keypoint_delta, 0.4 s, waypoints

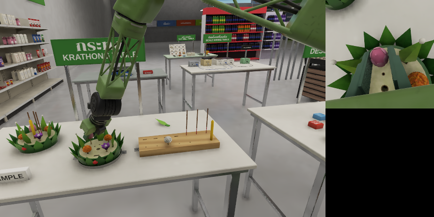R -341 416 747, -52 76 38, 59 0 81, 30. Base. Camera 490, -1 36 93, 100 3 0

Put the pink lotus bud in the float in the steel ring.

R500501500493501490507501509 B500500500
